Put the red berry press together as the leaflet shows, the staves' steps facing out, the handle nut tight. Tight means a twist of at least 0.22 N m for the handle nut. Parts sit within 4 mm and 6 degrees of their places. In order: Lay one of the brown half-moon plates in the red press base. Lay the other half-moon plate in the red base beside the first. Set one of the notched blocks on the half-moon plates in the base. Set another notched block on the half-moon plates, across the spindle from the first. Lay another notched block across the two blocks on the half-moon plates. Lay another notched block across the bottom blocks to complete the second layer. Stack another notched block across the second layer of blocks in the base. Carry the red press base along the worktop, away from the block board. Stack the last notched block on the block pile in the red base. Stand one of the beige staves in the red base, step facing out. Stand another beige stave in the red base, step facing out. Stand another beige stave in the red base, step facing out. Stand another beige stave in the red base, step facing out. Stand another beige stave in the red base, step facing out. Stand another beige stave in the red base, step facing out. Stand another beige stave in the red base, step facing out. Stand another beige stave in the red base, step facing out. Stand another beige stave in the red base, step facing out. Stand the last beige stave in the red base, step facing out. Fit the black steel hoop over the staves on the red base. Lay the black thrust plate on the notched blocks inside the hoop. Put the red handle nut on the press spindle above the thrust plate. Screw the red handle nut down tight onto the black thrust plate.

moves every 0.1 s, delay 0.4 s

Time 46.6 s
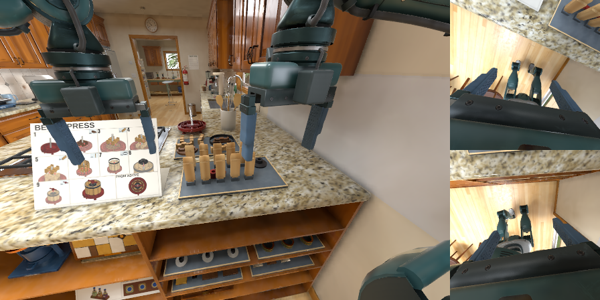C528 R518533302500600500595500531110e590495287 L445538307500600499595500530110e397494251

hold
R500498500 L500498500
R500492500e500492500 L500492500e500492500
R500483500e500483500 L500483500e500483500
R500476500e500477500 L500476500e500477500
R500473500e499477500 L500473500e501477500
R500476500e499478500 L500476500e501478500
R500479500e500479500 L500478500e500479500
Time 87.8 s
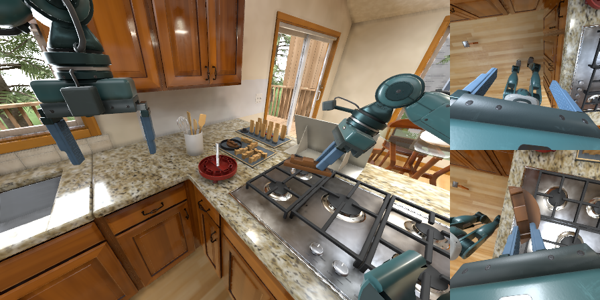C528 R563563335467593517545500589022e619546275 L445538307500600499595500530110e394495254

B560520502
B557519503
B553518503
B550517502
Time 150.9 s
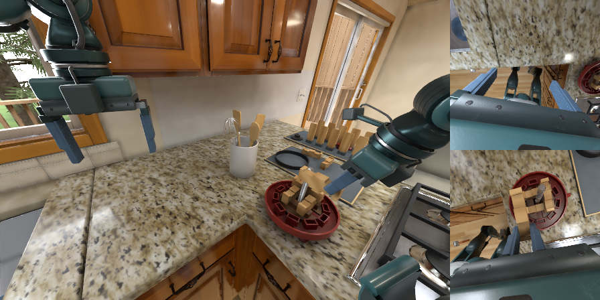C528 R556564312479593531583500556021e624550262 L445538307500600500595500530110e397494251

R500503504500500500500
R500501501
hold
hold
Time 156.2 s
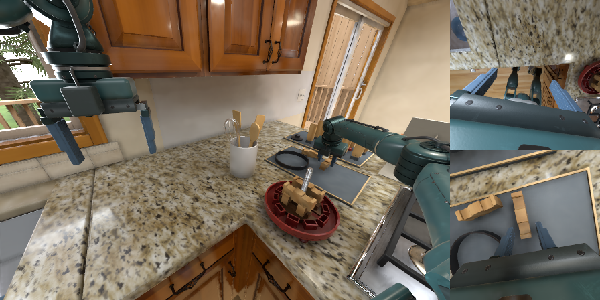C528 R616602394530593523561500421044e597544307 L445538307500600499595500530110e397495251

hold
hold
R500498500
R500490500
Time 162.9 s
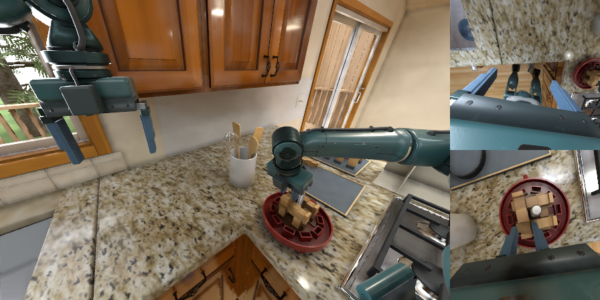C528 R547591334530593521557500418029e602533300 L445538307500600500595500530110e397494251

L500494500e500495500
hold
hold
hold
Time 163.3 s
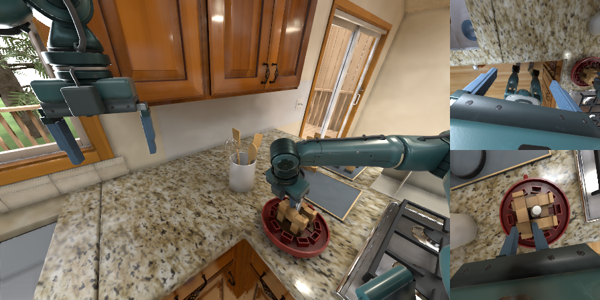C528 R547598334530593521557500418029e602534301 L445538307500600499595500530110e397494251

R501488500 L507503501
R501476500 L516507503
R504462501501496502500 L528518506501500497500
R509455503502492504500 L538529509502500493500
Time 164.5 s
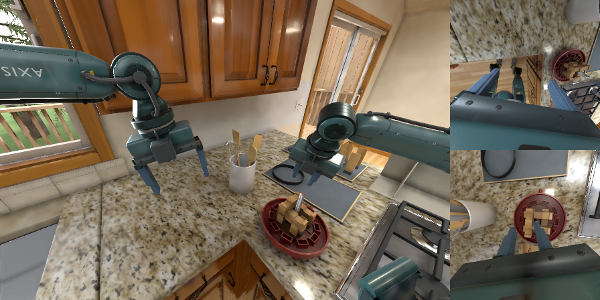C528 R559577339499594534580521444043e619543277 L476564314524597507592475529092e403504265

R524533503496465522503 L540539510505501485487
R524538501494466520500 L539539510505500485500e515527519
R524540500493468518500 L538538510505500486500
R524543501494474514500 L540541510505500487500
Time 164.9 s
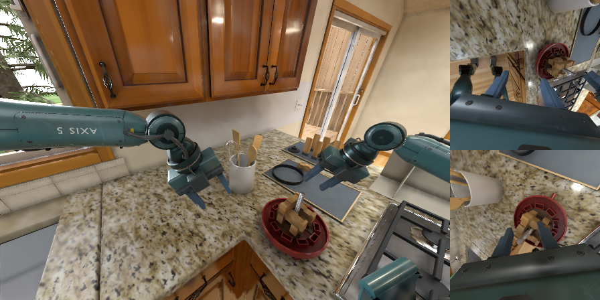C528 R569586341461588526587545480050e624552262 L492578317542590512586456527063e405512272

R521546503496482509500e480489549 L542545510504500487500e514520511
R514542502498490505500e483501536 L541546509503500489500e530536516
R507534501e487507521 L537544509503500493500
R503519501e494506508 L528537507502500496500
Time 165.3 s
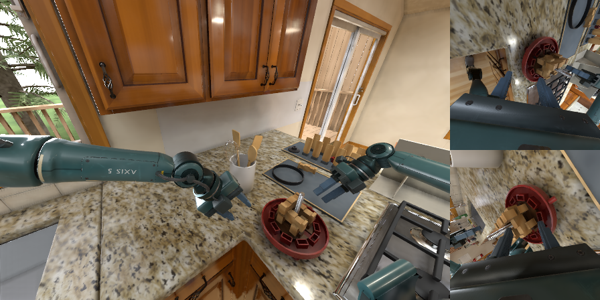C528 R580602341432573490572568513053e622550269 L509595320559579517575438523052e411523280

L516526505
L507515502
R500499500
hold
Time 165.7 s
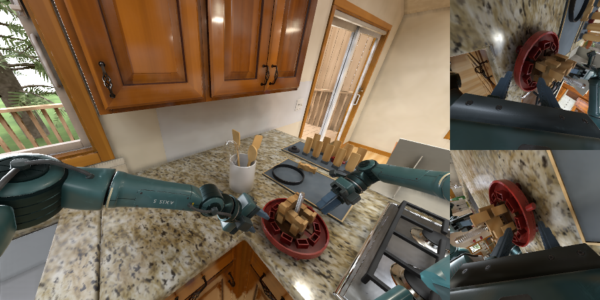C528 R584618341429567479564574520053e615548285 L525613323569569520566428520052e424539286

L499500501
hold
R499501500 L500501501
R495505497 L504506501
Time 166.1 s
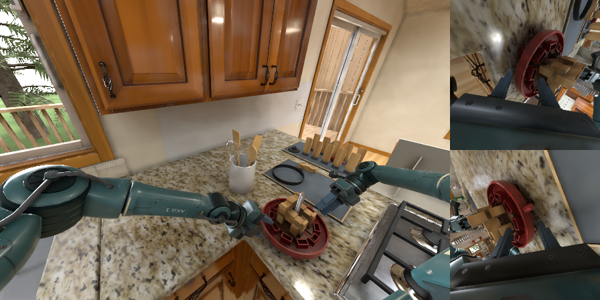C528 R585619341429568479565574520053e615548285 L528618324570568521566427519052e429545288

R490511494500500499500 L510511502500501500500
R489512494 L512513502
R489511496 L511511503
R490510497 L509509503
R491510497 L509509502
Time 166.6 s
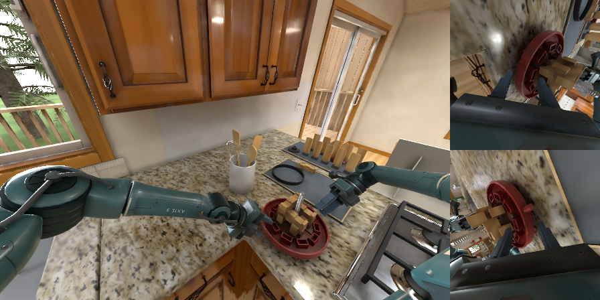C528 R584620341429568479565574520053e615549285 L529619325570568521566427519052e430545288

R494506498 L506505501
L502502501
L501501501500500500500
R499501499500499500460 L501501501500500500460
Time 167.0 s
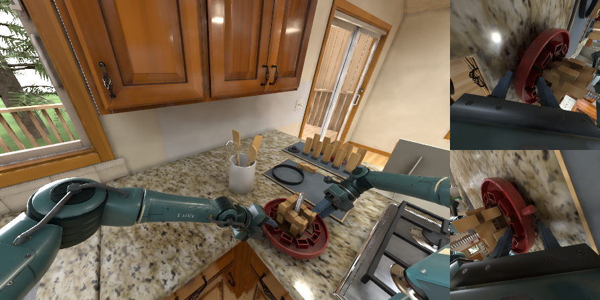C528 R579625339430568479565573520053e615549285 L533624326570569520566427519052e434552288

R499501499500499500460 L501501501500500500460
R500503500500500499460 L501501501500500500460
R500503500499500499460 L499503500499500501460
L500502500499500501490
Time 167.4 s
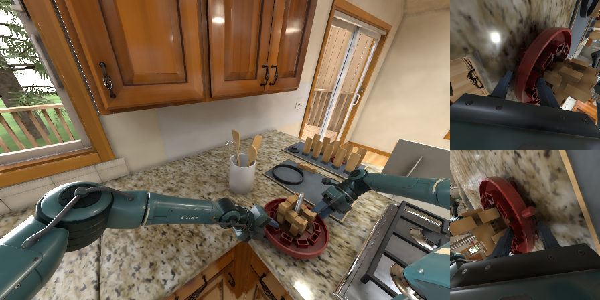C528 R578626338430568479565573520052e615549285 L535626326570568520566427518052e435553288

R500503500500500499500 L500502500499500501490
R500502500 L500501500499500501490
R498499499 L502499501
R496496498 L505495502
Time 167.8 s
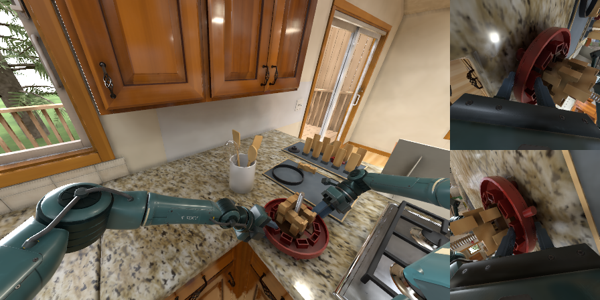C528 R578625338430568479565574520041e615549285 L535625326571568520565426518041e435554288

R495492498 L505491502
R494488498 L505487502
R494481499 L505480501
R493473499 L505472501
R489465498 L502463500
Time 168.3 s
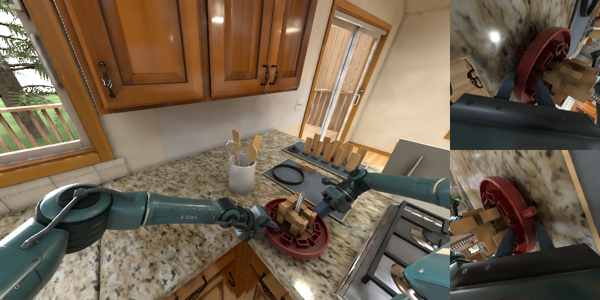C528 R577625338430568479565573520040e615549284 L535625326571568519566427519041e435554287

R485461497 L497459499
R478458497 L491457498
R472458496 L485456498
R467459494 L479458497
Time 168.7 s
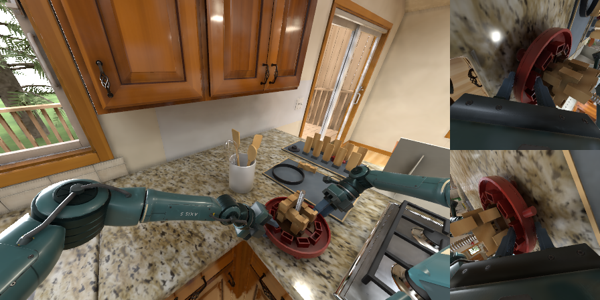C529 R577622337431569479567572518040e616548281 L534622325570569519567428519041e434551287

R464462493 L476461496
R461465493501498503500 L474464495
R460467493 L472466495e470479488
R459469493 L471468496502499498500
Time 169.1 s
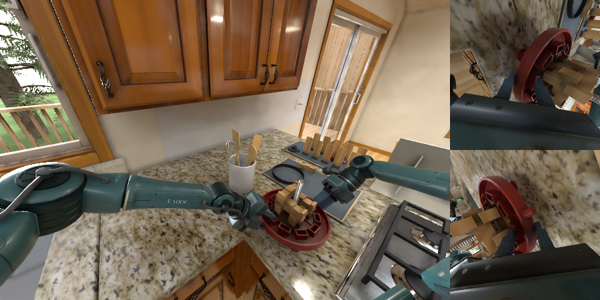C529 R572610336431570479567572518040e619547276 L529610325569569519567428519041e427542286

R458471493 L471470495
R457472492501498502500 L469471495
R457473492 L469472495
R457475492 L469474495
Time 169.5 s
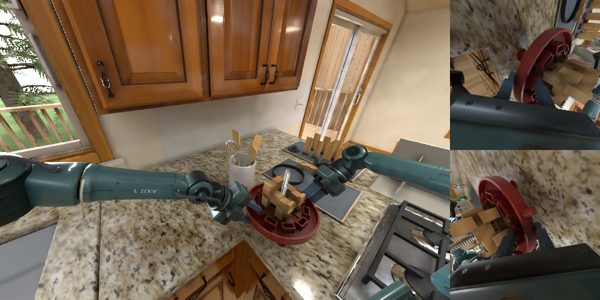C529 R557599334431569479567572518040e619546275 L514599322569570519567428519041e410534281

R456476492 L468475494502499499500
R457477492501497503500 L468476494
R456478492 L468477495502499499500e475494477
R456480492501498502500e486490521 L467479494502499498500
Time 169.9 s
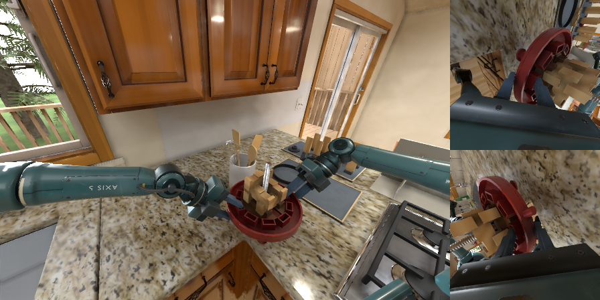C529 R544593332431570479567572518040e618546278 L501593320570569519566428520041e399534275

R456480492e485489522 L467479494502499498500
R456481491502498502500e483488522 L467480494
R456482491502498502500e481490523 L467481494502499499500
R457483491 L467482494
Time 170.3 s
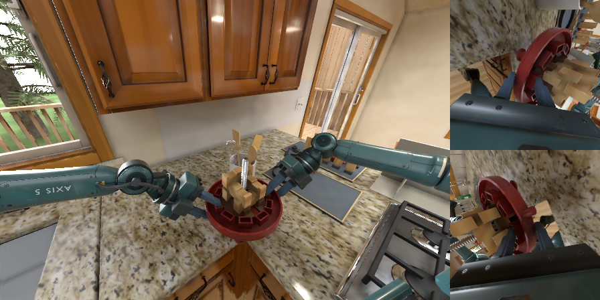C529 R528589330431569478566572519040e615544285 L485589318569570519566428521041e386534266

R457483492 L467482495
R458485492501498502500 L467484495502499499500
R459486492 L468484495
R463486492 L472485495502499499500
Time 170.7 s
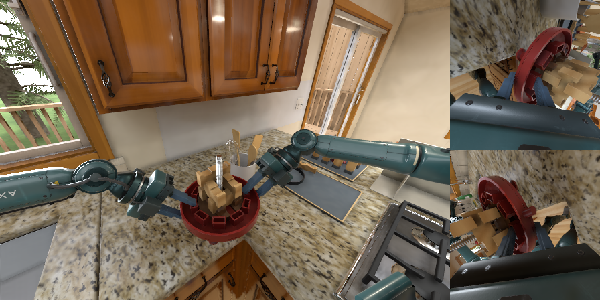C529 R511586328432569477566572520040e608540294 L469585315569569520566428521040e376536254

R469486493 L478485496e493498483
R477487494 L485486498e495496487
R483488495502499502500 L491487499
R489489496 L498487500
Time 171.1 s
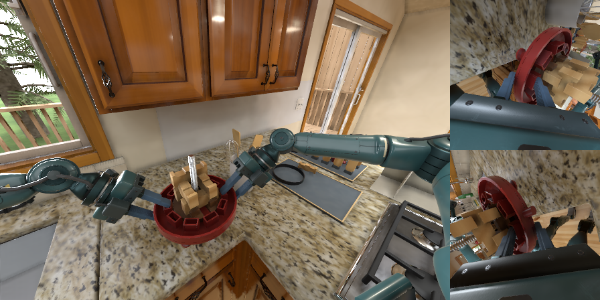C529 R495584326432569476566572520040e599538303 L454584313569569520566428522040e369539242

R494488497
hold
hold
hold
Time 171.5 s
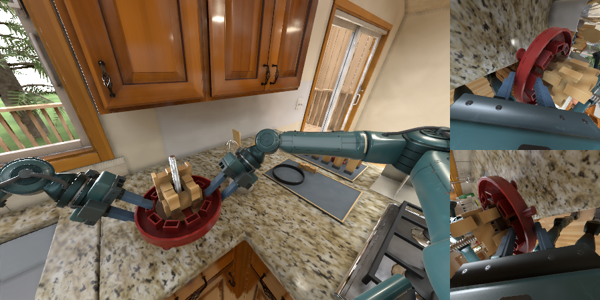C529 R485584324431569476566573520040e593536308 L444584311569569520566428522040e367540236

B497499498
B492498495
B485496491
L506486499 B479493487
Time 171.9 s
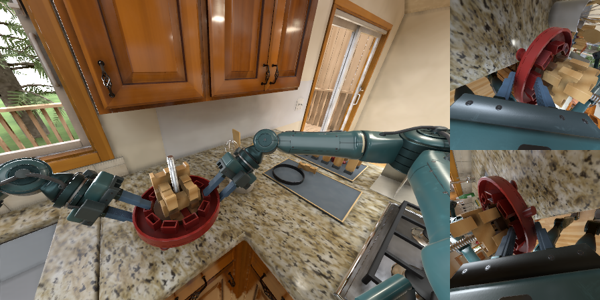C529 R485584325431569476566573520040e593537308 L444584311569569521566428522040e366540236

B473491483
B467490480
B461489477
B456487473
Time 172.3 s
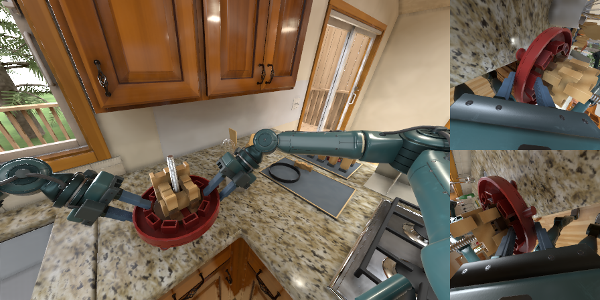C529 R485584325431569476566573520040e593537308 L444584311569569521566428522040e367540236

B451486470
B446484467
B442483465
B439483463
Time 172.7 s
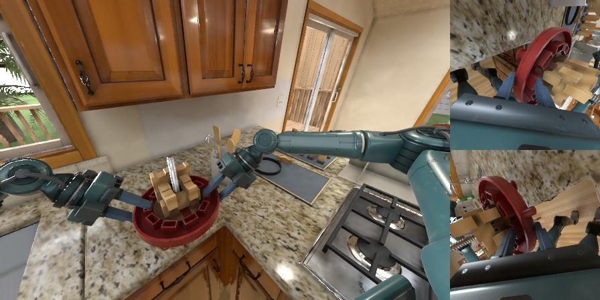C529 R485584325431569476566573520040e591536311 L444584311569569521566428522040e365540236

B436482461
B433481460
B431481458
B429480457
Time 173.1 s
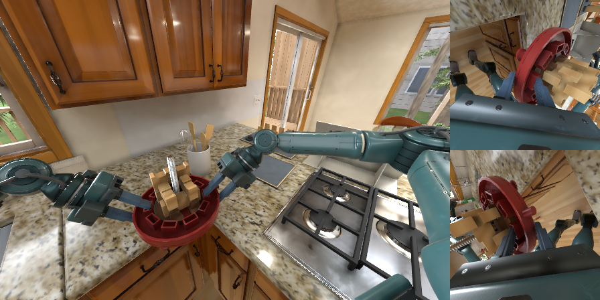C529 R485584325431569476566573520040e589537312 L444584311569569521566428522040e364540237

B429480456
B428480456
B427480456
B429480457
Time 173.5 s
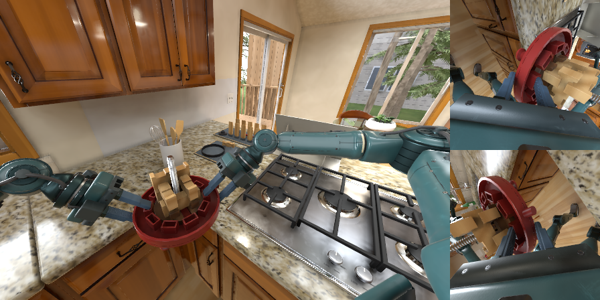C529 R485584325431569476566573520040e589536313 L444584311569569521566428522040e364540237

B431481458
B432481459
B434482460
B438483462
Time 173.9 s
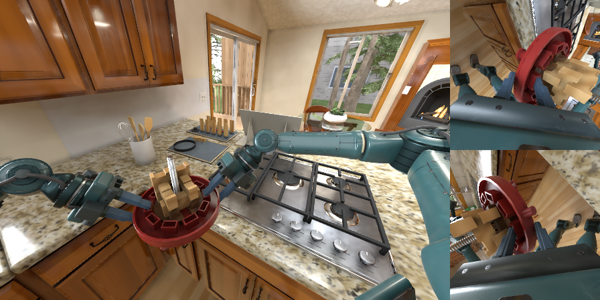C529 R485584325431569476566573520040e589537313 L444584311569569521566428522040e364540237

B441483464
B445484466
B450485469
B455487472
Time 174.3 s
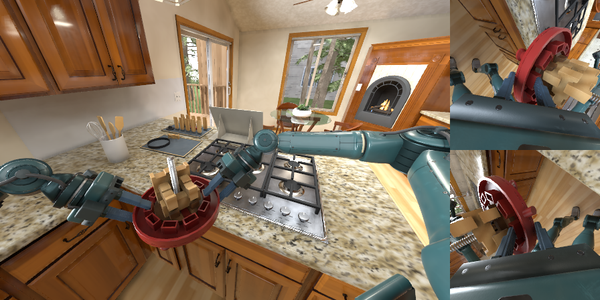C528 R485584325431569476566573520040e589537313 L444584311569569521566428522040e364540237

B459488475
B465489479
B471491482
B477493486
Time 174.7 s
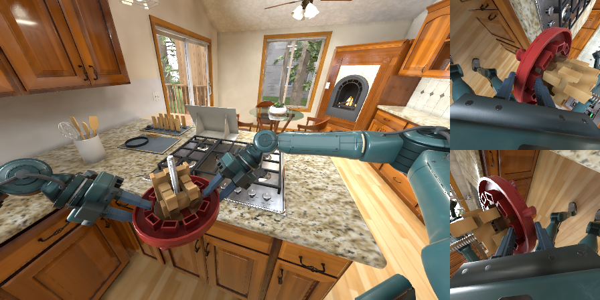C528 R485584325431569476566573520040e590537311 L444584311569569521566428522040e364540237

B483495490
B490497494
R495488498
B501498495
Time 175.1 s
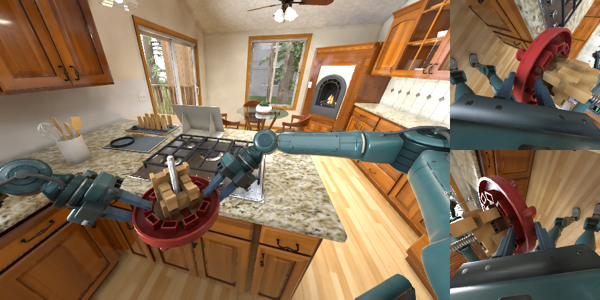C528 R485584325431569476566573520040e591537310 L444584311569569521566428522040e365540236

B504494489
B506490480
B508486471
B510482463
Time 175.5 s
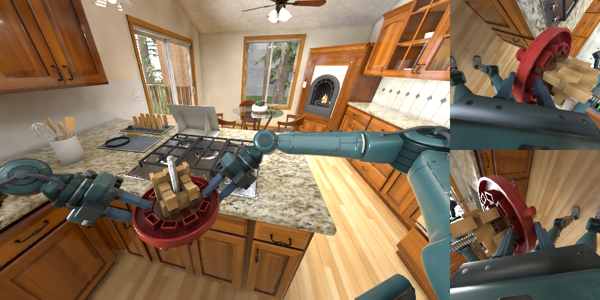C528 R485584325431569476566573520040e593537308 L444584311569569521566428522040e366540236

B512479456
B515476449
B517473443
B518470437
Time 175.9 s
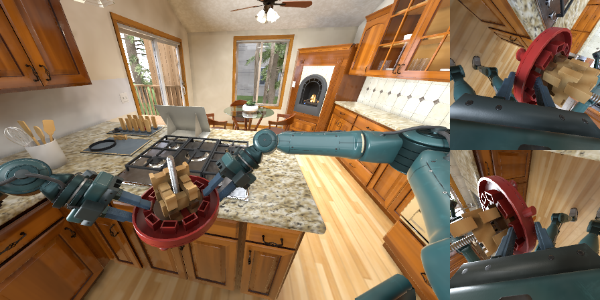C528 R485584325431569476566573520040e593537308 L444584311569569521566428522040e367540236

B519467431
B520464426
B521462423
B522461420
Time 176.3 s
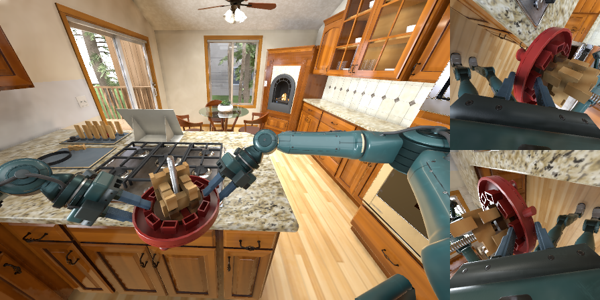C529 R485584325431569476566573520040e590537309 L444584311569569521566428522040e365540231

B523460417
B523459416
B523458415
B523459416
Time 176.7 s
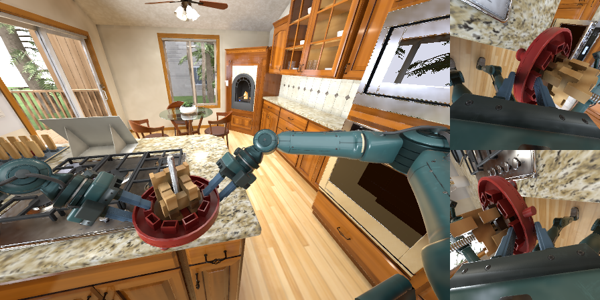C529 R485584325431569476566573520040e588536309 L444584311569569521566428522040e365540230

B523459416
B522461418
B522462422
B521464425
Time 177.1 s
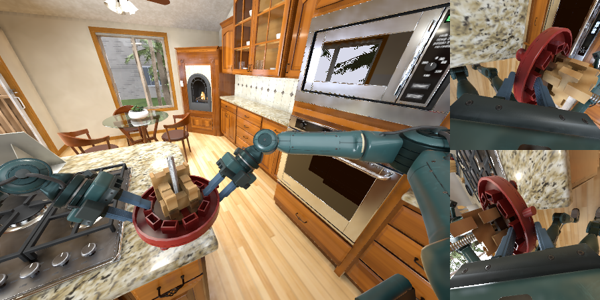C529 R485584325431569476566573520040e588537309 L444584311569569521566428522040e365540229

B520466429
B518468434
B517471441
B516474446
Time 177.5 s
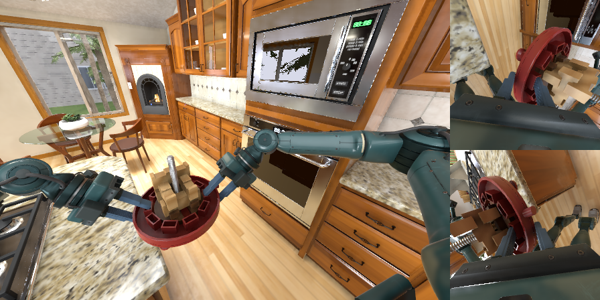C529 R485584325431569476566573520040e593537308 L444584311569569521566428522040e367540236

B514478453
B511482460
B509485468
B507489476
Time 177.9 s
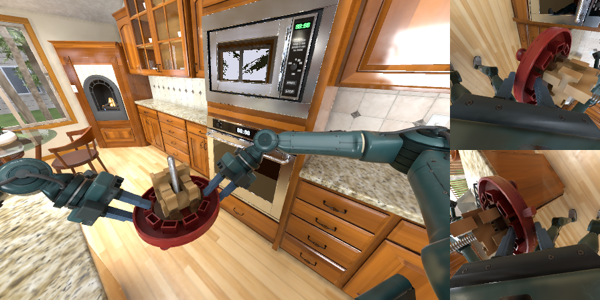C529 R485584325431569476566573520040e590537309 L444584311569569521566428522040e365540232

B505493485
B502497493
B502498501
B505496509
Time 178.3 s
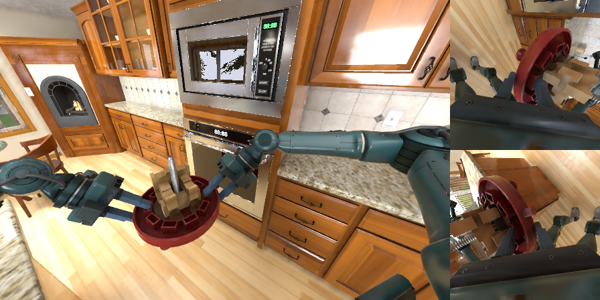C529 R485584325431569476566573520040e592537308 L444584311569569521566428522040e366540236

B510492518
B514488525
B518484532
B522481539
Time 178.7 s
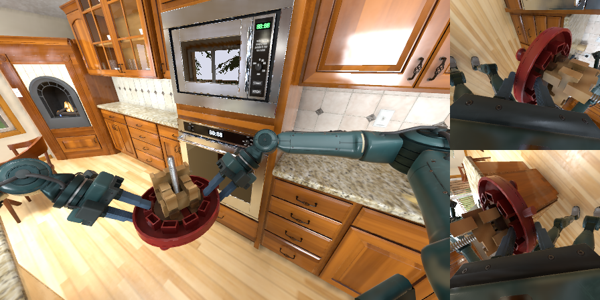C528 R485584325431569476566573521040e593537309 L444584311569569521566428522040e367540236

B526479546
B529477553
B533474559
B536471564
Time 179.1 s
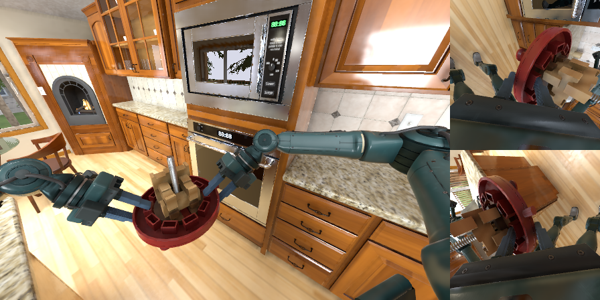C528 R485584325431569476566573521040e593537309 L444584311569569521566428522040e366540236

B539469568
B541468573
B544467577
B545466579
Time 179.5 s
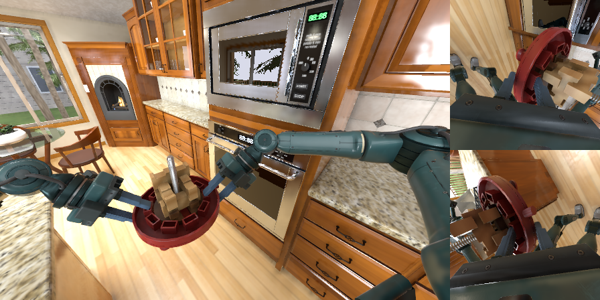C528 R485584325431569476566573521040e593537308 L444584311569569521566428522040e367540236

B547464582
B548463584
B548464584
B547465583
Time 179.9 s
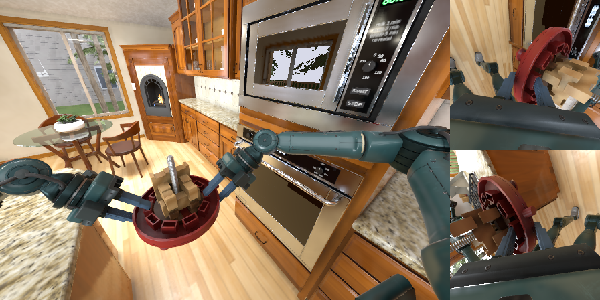C528 R485584325431569476566573521040e594537303 L444584311569569521566428522040e366540237

B547464582
B546464581
B545466579
B543467576
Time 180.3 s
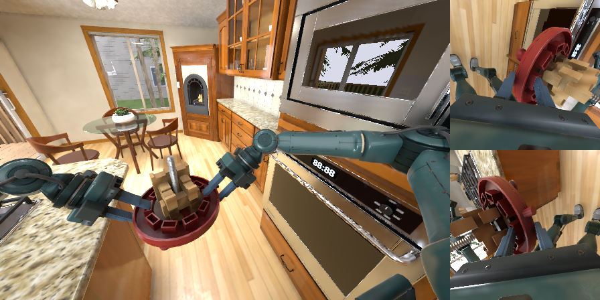C529 R485584325431569476565573520040e594536302 L444584311569569521566428522040e366540237

B540469570
B537470567
B535473562
B531475556
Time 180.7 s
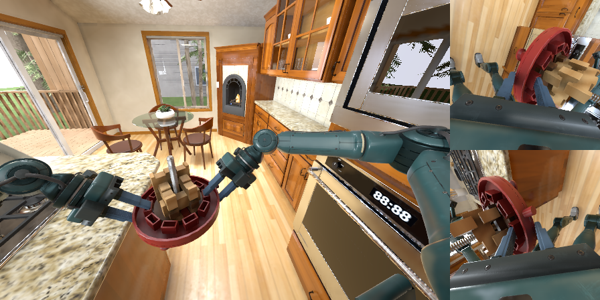C529 R485584325431569476566573520040e592536308 L444584311569569521566428522040e366540235

B528477551
B524480544
B520484536
B516487529
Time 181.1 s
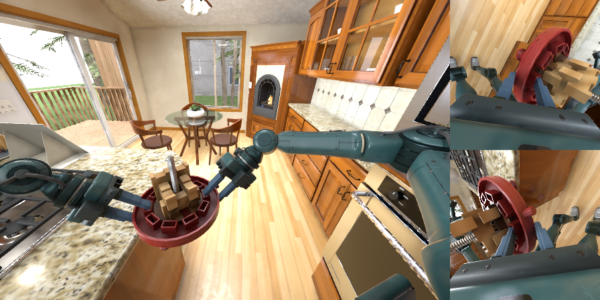C529 R485584325431569476566573520040e592537308 L444584311569569521566428522040e366540236

B512490521
B507493513
B503497506
hold
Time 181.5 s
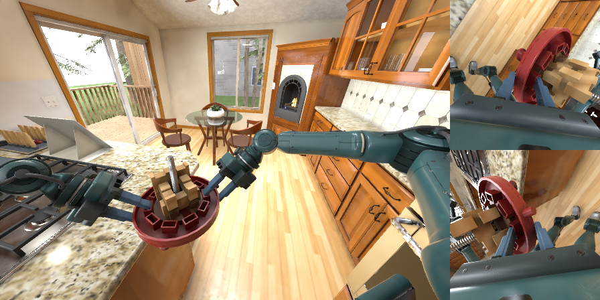C529 R485584325431569476566573520040e593536306 L444584311569569521566428522040e366540236

hold
hold
hold
hold
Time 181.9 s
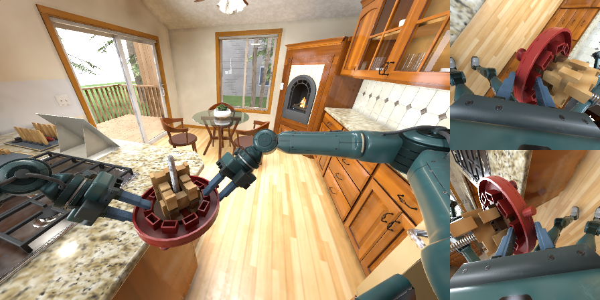C529 R485584325431569476566573520040e592537308 L444584311569569521566428522040e366540236

B502499500
B505497499
B510495499
B515492498
